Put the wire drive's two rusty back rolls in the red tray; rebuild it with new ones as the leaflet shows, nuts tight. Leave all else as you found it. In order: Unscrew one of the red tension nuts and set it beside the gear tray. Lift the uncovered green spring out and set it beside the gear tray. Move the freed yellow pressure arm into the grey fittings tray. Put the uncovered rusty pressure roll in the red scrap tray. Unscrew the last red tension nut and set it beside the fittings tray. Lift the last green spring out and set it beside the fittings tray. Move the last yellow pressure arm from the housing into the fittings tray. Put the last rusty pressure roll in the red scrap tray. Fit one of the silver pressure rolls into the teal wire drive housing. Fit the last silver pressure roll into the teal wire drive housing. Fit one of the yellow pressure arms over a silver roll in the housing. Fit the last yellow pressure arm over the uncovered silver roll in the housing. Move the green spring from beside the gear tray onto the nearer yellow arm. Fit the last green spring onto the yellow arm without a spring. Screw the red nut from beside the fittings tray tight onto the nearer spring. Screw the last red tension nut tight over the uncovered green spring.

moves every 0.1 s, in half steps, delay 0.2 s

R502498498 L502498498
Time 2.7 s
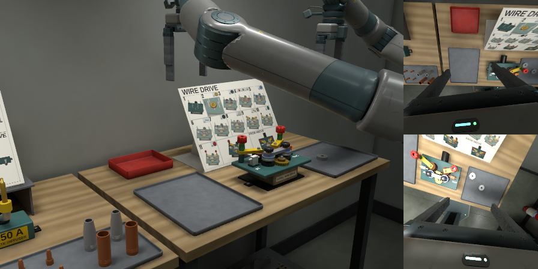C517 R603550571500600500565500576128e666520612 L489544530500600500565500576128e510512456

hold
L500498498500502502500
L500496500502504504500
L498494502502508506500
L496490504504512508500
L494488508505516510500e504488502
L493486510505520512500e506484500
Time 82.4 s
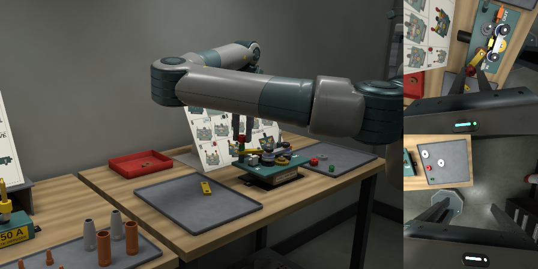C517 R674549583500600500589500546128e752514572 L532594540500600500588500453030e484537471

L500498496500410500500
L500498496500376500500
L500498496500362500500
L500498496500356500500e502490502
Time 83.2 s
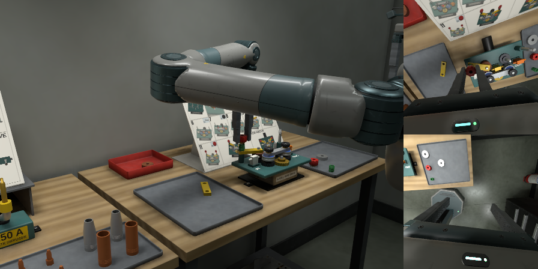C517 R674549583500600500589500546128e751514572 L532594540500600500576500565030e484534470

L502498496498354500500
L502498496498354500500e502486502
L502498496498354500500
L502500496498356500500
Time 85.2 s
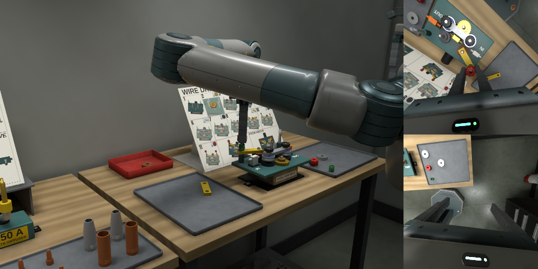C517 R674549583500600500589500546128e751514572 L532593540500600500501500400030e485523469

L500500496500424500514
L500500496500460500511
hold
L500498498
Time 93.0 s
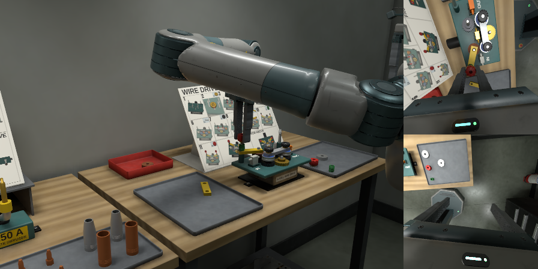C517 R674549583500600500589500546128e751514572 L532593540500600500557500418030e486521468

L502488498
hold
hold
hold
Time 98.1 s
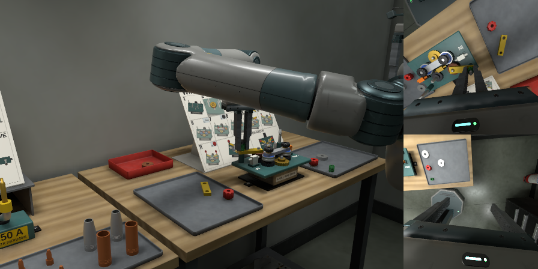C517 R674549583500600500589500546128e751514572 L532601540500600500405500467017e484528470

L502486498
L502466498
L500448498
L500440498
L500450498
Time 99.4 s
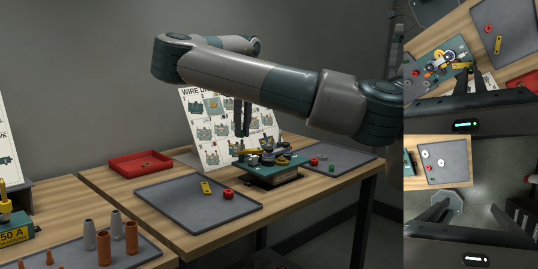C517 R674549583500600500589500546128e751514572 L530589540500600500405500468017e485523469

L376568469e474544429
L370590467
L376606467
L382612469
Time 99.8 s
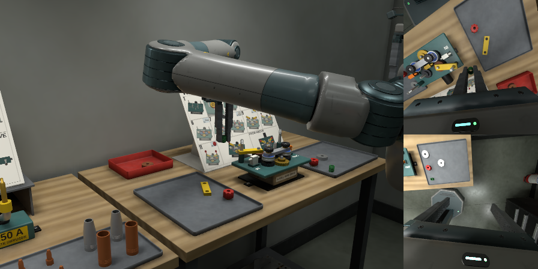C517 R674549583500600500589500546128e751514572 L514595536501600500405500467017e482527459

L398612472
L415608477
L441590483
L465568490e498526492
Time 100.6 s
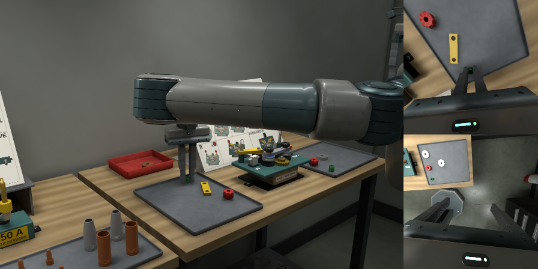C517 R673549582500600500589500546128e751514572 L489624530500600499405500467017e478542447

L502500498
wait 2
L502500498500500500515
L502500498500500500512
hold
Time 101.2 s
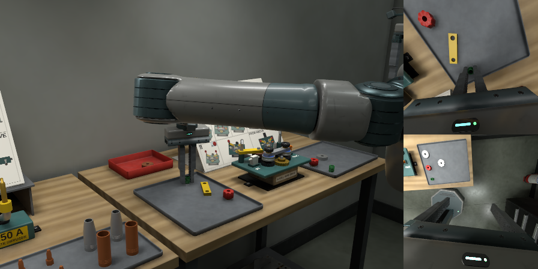C517 R673549583500600500589500546128e751514572 L489625530500600500405500467017e478542447

hold
L502494498
L502472500500504500500
L508444502500512500500
L530416506502542500500
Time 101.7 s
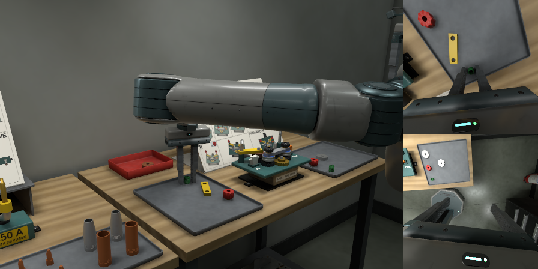C517 R673549583500600500589500546128e751514572 L489625530500600500405500467029e478542447

L561398512500574500504
L589390519500600500500
L608390524500614500500e513450553
L620394527500618500500e518448565
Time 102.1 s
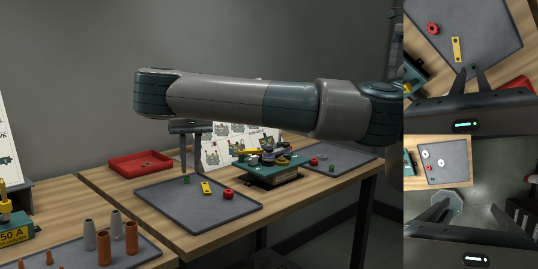C517 R673549582500600500589500546128e751514572 L493614531500600500401500486032e478538447

L626402527498620500500e522446575
L632412528498620500500
L634426528498618498504
L622462525500606498500
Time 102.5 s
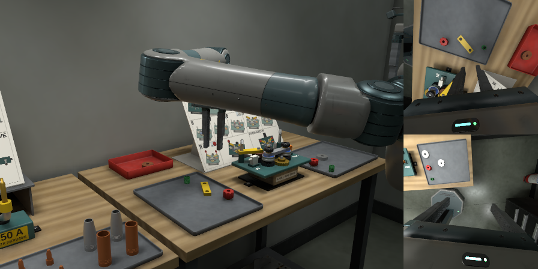C517 R674549583500600500589500546128e751514572 L512596536499600500413499550033e481530456

L597500520500588498500
L561548511500562498500
L532576504500538498500e504538528
L512582499e499540514
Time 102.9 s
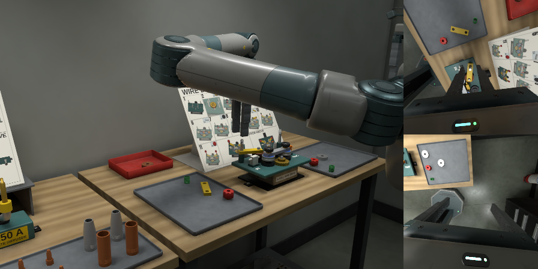C517 R674549583500600500589500546128e751514572 L532589540499600500458500591037e485525469

L504566498500508500503
L502540498
L502520498500500500494
L500506498502500500500
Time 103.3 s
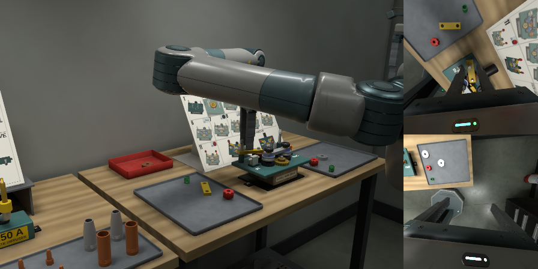C517 R673549583500600500589500546128e751514572 L535600541500600500474500597040e485531473

hold
hold
hold
hold
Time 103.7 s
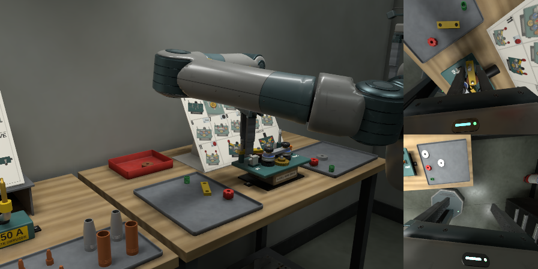C517 R674549583500600500589500546128e751514572 L536603541500600500475500597034e485532473

hold
L500498498500500500466
hold
hold
hold
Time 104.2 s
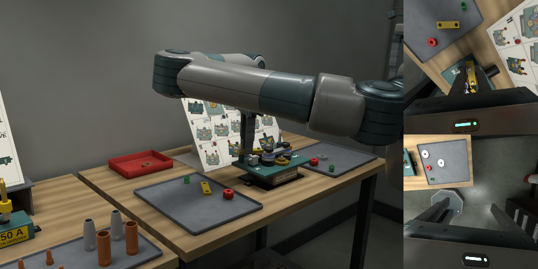C517 R674549583500600500589500546128e751514572 L535603541500600500475500597021e485532473

L500484498
L500458498
L500436498
L502426498
L502438498
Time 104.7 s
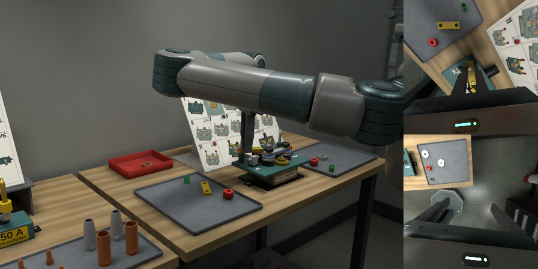C517 R674549583500600500589500546128e751514572 L535601541500600500475500597021e485531472

L502460498
hold
hold
hold
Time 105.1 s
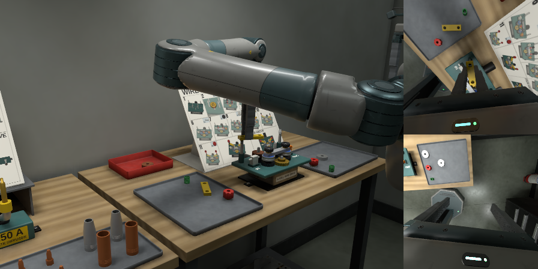C517 R674549583500600500589500546128e751514572 L536591541500600500475500597021e486527472

hold
L487482483
L472474464
L448486431e473500417
L426512402e465518384
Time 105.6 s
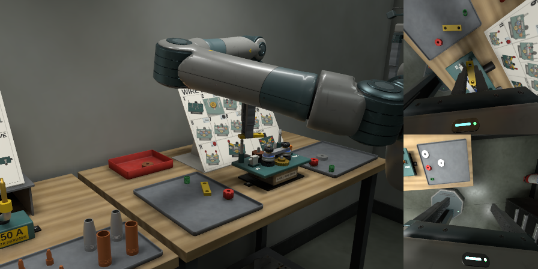C517 R674549583500600500589500546128e751514572 L535590541500600500475500597021e486526472

L413540383e464534362
L409558379
L411572381
L413582383
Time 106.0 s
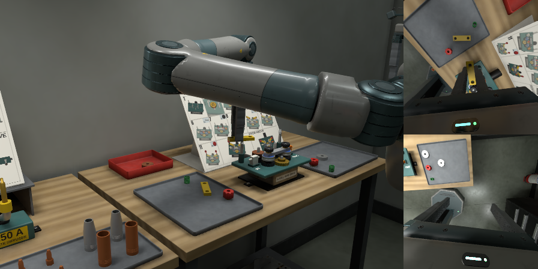C517 R674549583500600500589500546128e751514572 L525591528500600501475499597021e480528455

L417592387
L422598392
L432600406
L443596423
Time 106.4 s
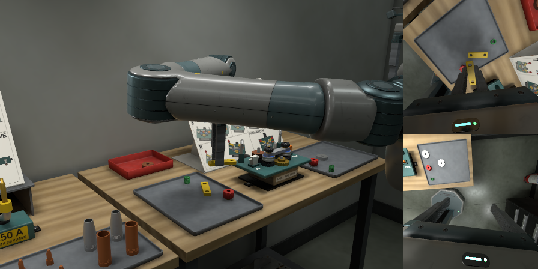C517 R673549582500600500589500546128e751514572 L510604509500600500475500597021e477538430

L461582448
L476564469
L491540484
hold
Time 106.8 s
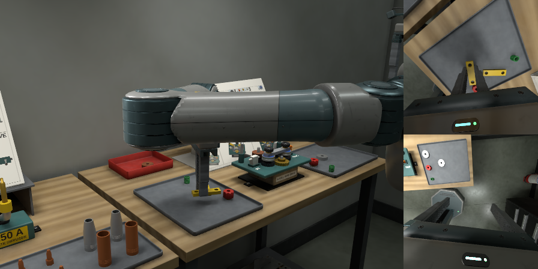C517 R673549582500600500589500546128e751514572 L500620496500600500475500597021e479545413

hold
hold
hold
L500500498500500500515
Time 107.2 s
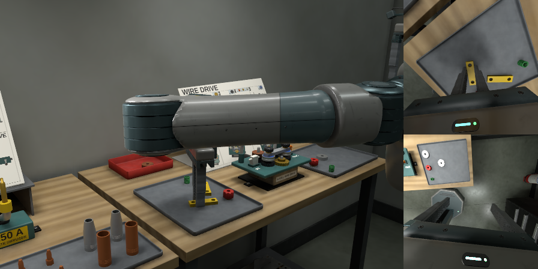C517 R673549582500600500589500546128e751514572 L499625494500600500475500597021e480546411

L500500498500500500511
hold
hold
L502492500
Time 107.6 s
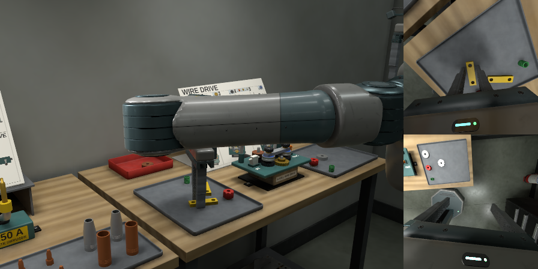C517 R673549582500600500589500546128e751514572 L498625494500600500475500597032e480546411

L506466504500508500500
Re496500502 L513434513500518500506e497478516
L532406532500534500500e492468543
L551390553500546500510e490458577
L570390574500554500500
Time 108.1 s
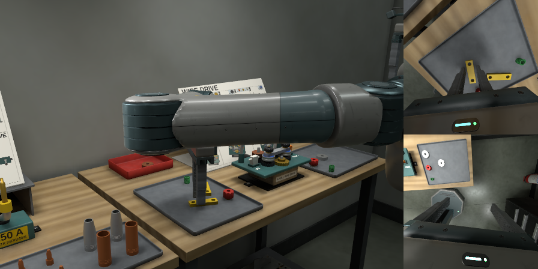C517 R673549582500600500589500546128e751514572 L499621494500600500478500598032e479545412

L581396585500556500505
L590406593500558500500
L594416599500558500503
L598428602500558500500
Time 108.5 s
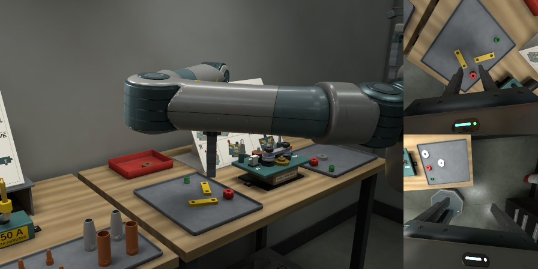C517 R673549583500600500589500546128e751515572 L509604505500600500506500600047e478538426

L602438606500558500500e525452659
L605454610500560500500e535458660
L607472610500558500500e541468654
L600506602500556498500e547492646
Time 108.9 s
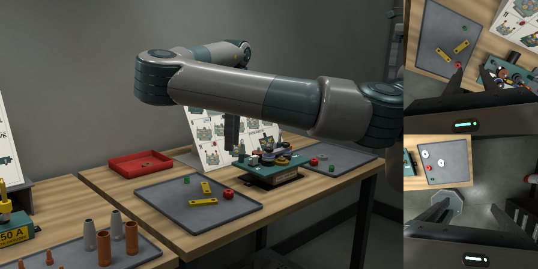C517 R673549583500600500589500546128e751514572 L524591522500600500538500592050e479530450

L587538589500552498500e543516626
L562572563502546498500e529536586
L536590536502536500500
L515586513502522500500
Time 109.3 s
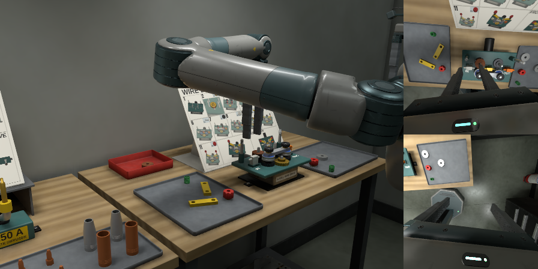C517 R674549583500600500589500546128e751514572 L541590539500600499566501575050e487527474

L504568502
L500540498
L500518498
L500506498
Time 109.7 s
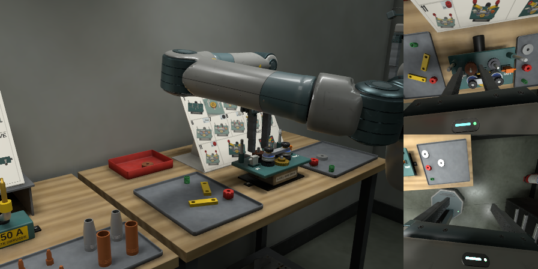C517 R674549583500600500589500546128e751514572 L545604544500600499577501564050e489534481

hold
hold
hold
hold
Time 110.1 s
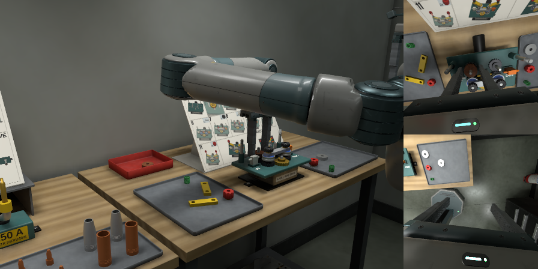C517 R674549583500600500589500546128e751514572 L545606544500600500577500564050e488535481

hold
L498498498
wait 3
L500498498500500500460
L500498498500500500460
L500498498500500500460
hold
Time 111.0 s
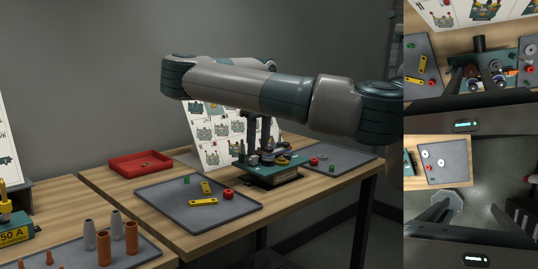C517 R674549583500600500589500546128e751514572 L545606544500600500577500564040e488535481

L500494498
L500476498
L500456498
L500442496
L502442496
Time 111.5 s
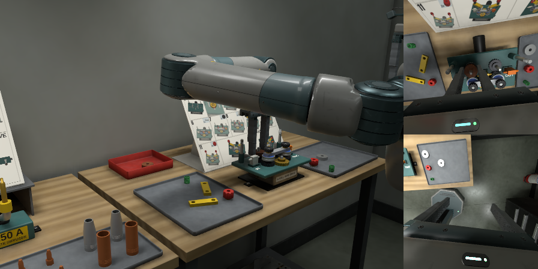C517 R674549583500600500589500546128e751514572 L545605545500600500577500564040e488535481

L502458498
L500476498
L500490498
hold
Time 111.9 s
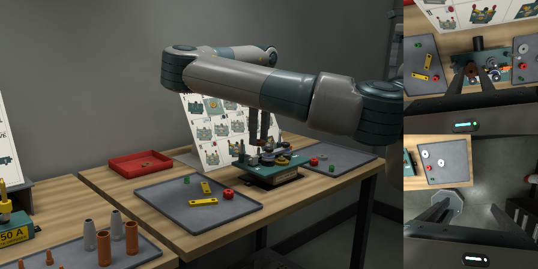C517 R674549583500600500589500546128e751514572 L545597544500600500577500564040e489531481

hold
L484470499502498500500
L462444500502494500500
L424430504500490500500e488468461
L388434504500486500500
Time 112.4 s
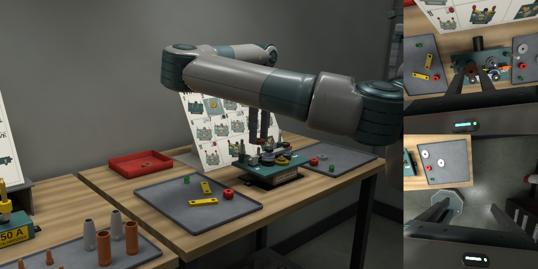C517 R674549583500600500589500546128e751514572 L545595544500600500577500564040e489530480

L362448508500486500500
L348464509500484500500
L342480509500484502500
L338492509500484502500
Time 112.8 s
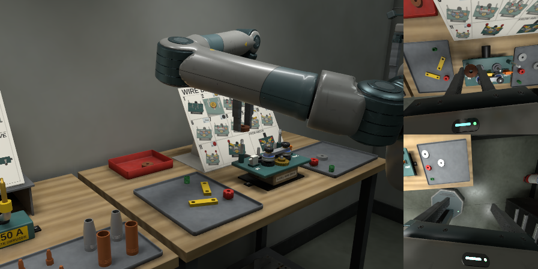C517 R674549583500600500589500546128e751514572 L529585546501600500573500569040e486526472

L340504509500486502500e491510475
L340512509500486502500e493514484
L342524509502484502500e496514494
L342532509502484504500
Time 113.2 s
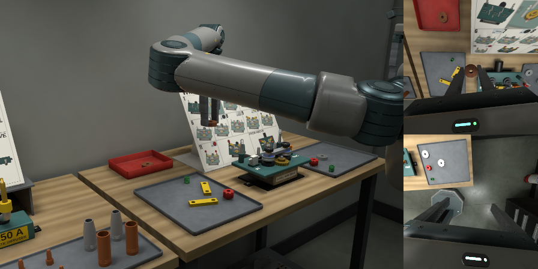C517 R674549583500600500589500546128e751514572 L500583548501600499566500575040e483528465

L344544509500484504500
L348556509500486504500
L356570508500486504500
L364584510500486504500
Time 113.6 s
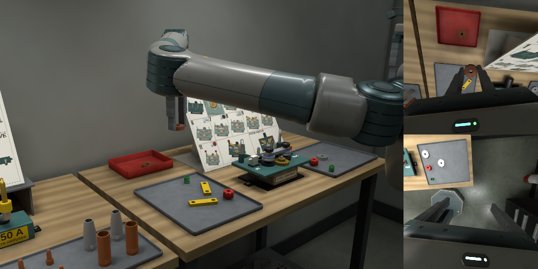C517 R673549583500600500589500546128e751514572 L477587550501600500560499580040e483530465

L380600509500484504500
L398616506500484504500
L426622502500486504500
L452620501500488504500
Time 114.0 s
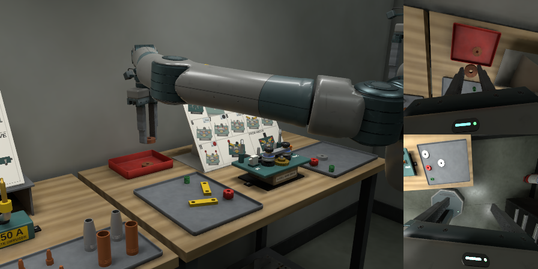C517 R673549583500600500589500546128e751514572 L455600552502600500553500585040e484537472

L476598501
L492574500502496502500
L500544500
hold
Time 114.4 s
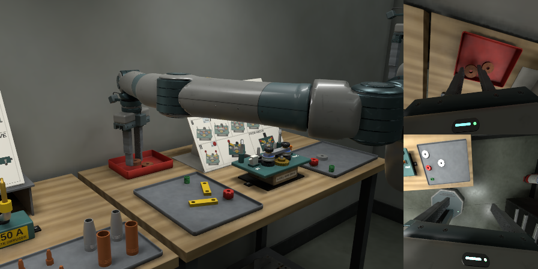C517 R673549583500600500589500546128e751514572 L444620552501600499546500589040e486547478

hold
hold
hold
L502502498500500500514
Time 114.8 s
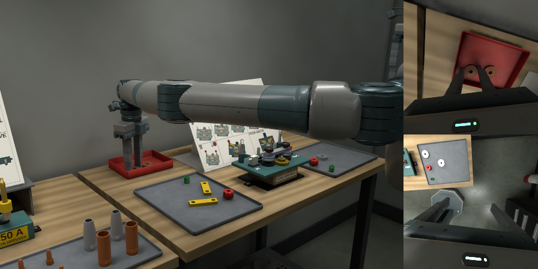C517 R674549582500600500589500546128e751514572 L444625552500600500546500589040e487549478

L502502498500500500509
hold
hold
L502492498
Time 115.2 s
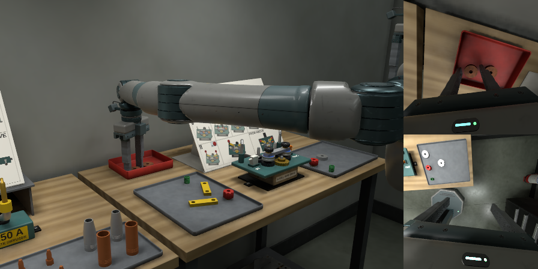C517 R673549583500600500589500546128e751514572 L444625552500600500546500589050e487550478

L504464498500506500500
L510430497500514500500
L530394494500528500500
L554374491500540500505
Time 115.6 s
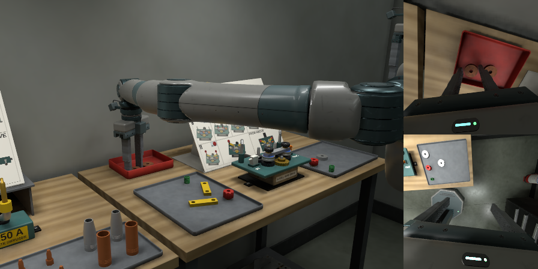C517 R673549583500600500589500546128e751514572 L444623552500600500547500588049e487549478

L581372487500550500500e485432457
L603382484500554500500
L623400485500554500500
L637414486498554498500
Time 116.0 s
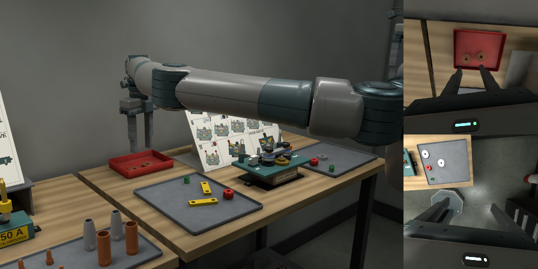C517 R673549582500600500589500546128e751514572 L453603551500600500566500575054e484540472

L646426490498554498500
L652436493498554498500
L656444499498554498500
L658454503500554498500
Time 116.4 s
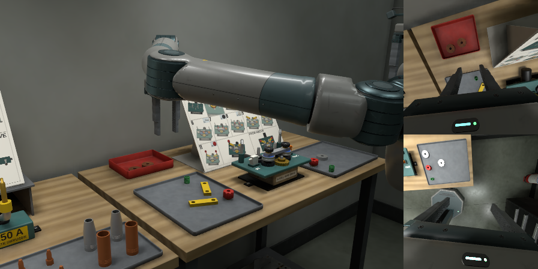C517 R674549582500600500589500546128e751514572 L475589550499600500585501552054e482532465

L661460509500554498500e516476537
L661468513500554496504e521476549
L663474519498556496500e528476564
L664480523498556498500
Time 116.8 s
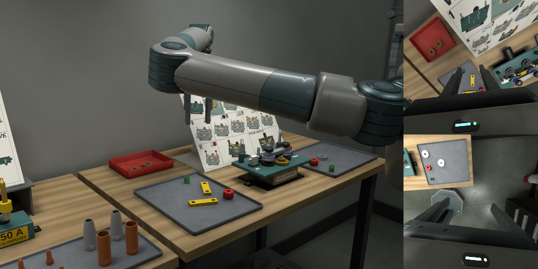C517 R674549583500600500589500546128e751514572 L500582551499600501597501524054e483528467

L662486529498554498500
L660492533500552498500
L657500541500538498500e554490597
L655506547500522498503e564490604
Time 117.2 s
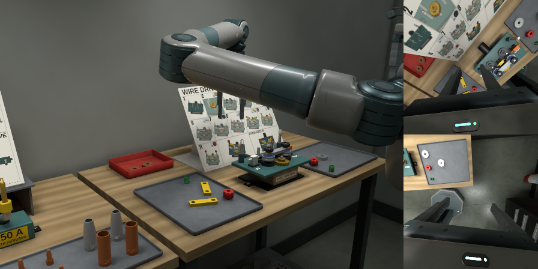C517 R674549583500600500589500546128e751514572 L527579555499600500600501493058e488524477

L651516553500510498500e572494608
L648524558500504498495e580502610
L642538564e586514609
L634552568e590524605
